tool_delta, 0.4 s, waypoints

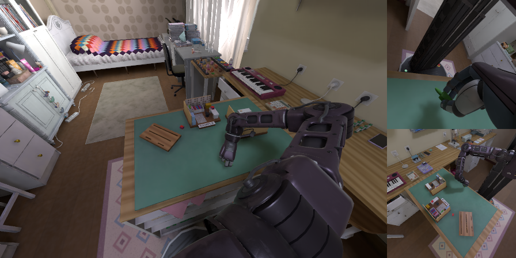R 159 541 303, 0 100 0, -35 0 -94, 9, tips 13 26 104, 20 49 105, 6 46 106, -8 36 47, -18 35 43. Base. Head -38 46. Camera 603, 0 72 69, 100 0 0

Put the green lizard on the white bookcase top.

R520446482500500551491t500513496i500496499m499491495r500499501l500500500 B500500500
